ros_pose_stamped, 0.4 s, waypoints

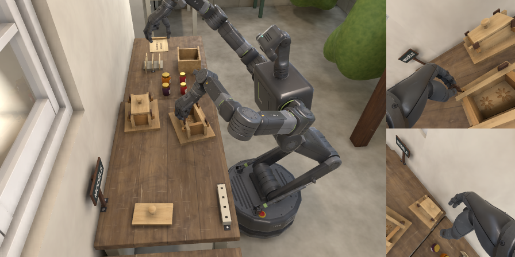R 558 -247 423, 0 1 -100, 99 17 0, 69, tips 15 5 125, 24 89 126, 6 89 125, -10 40 66, -21 39 59. L 506 2 147, 0 0 -100, -100 -7 0, 3, tips 15 -37 125, 24 -57 125, 7 -55 126, -10 -42 56, -22 -42 51. Base. Camera 693 1004 1035, -16 -71 -69, -97 23 -1
right_pose: {position: {x: 0.5578, y: -0.2475, z: 0.4228}, orientation: {x: -0.646, y: -0.764, z: -0.003, w: 0.002}}
right_gripper: {position: 0.0692}
right_thumb: {thumb_x: 0.0148, thumb_y: 0.0048, thumb_z: 0.1246}
right_index: {index_x: 0.0236, index_y: 0.0888, index_z: 0.1255}
right_middle: {middle_x: 0.0060, middle_y: 0.0892, middle_z: 0.1253}
right_ring: {ring_x: -0.0102, ring_y: 0.0400, ring_z: 0.0662}
right_little: {little_x: -0.0213, little_y: 0.0393, little_z: 0.0594}
left_pose: {position: {x: 0.5059, y: 0.0020, z: 0.1473}, orientation: {x: -0.730, y: 0.683, z: 0.002, w: 0.001}}
left_gripper: {position: 0.0033}
left_thumb: {thumb_x: 0.0153, thumb_y: -0.0374, thumb_z: 0.1246}
left_index: {index_x: 0.0239, index_y: -0.0566, index_z: 0.1255}
left_middle: {middle_x: 0.0070, middle_y: -0.0548, middle_z: 0.1260}
left_ring: {ring_x: -0.0098, ring_y: -0.0421, ring_z: 0.0560}
left_little: {little_x: -0.0222, little_y: -0.0423, little_z: 0.0507}
base: {forward: 0.0000, left: 0.0000, turn_left: 0.000}

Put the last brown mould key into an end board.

right_pose: {position: {x: 0.5583, y: -0.2476, z: 0.4224}, orientation: {x: -0.646, y: -0.764, z: -0.003, w: 0.002}}
right_gripper: {position: 0.0691}
right_thumb: {thumb_x: 0.0148, thumb_y: 0.0054, thumb_z: 0.1246}
right_index: {index_x: 0.0236, index_y: 0.0889, index_z: 0.1255}
right_middle: {middle_x: 0.0060, middle_y: 0.0894, middle_z: 0.1253}
right_ring: {ring_x: -0.0103, ring_y: 0.0402, ring_z: 0.0655}
right_little: {little_x: -0.0216, little_y: 0.0396, little_z: 0.0593}
left_pose: {position: {x: 0.5072, y: 0.0027, z: 0.1447}, orientation: {x: -0.730, y: 0.684, z: 0.000, w: 0.001}}
left_gripper: {position: 0.0001}
left_thumb: {thumb_x: 0.0168, thumb_y: -0.0533, thumb_z: 0.1192}
left_index: {index_x: 0.0219, index_y: -0.0496, index_z: 0.1225}
left_middle: {middle_x: 0.0060, middle_y: -0.0463, middle_z: 0.1221}
left_ring: {ring_x: -0.0099, ring_y: -0.0423, ring_z: 0.0559}
left_little: {little_x: -0.0218, little_y: -0.0419, little_z: 0.0510}
base: {forward: 0.0000, left: 0.0002, turn_left: 0.000}
